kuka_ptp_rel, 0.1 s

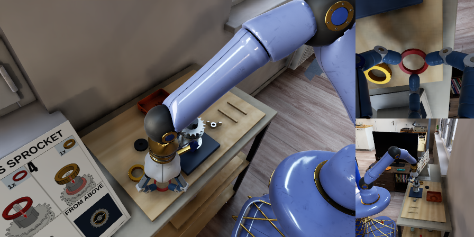R joints -1 41 39 99 -32 49 -70, 485 238 33, 2 2 -100, -55 83 0, 39, tips 0 -30 133, 23 13 132, -23 12 132. Torso joints 405. Camera 311 477 635, 32 -58 -75, -86 -51 2

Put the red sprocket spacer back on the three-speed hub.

PTP_REL {A1 1.47, A2 -3.83, A3 0.58, A4 3.24, A5 0.30, A6 -3.51, A7 1.35}
GRIP(24.2)
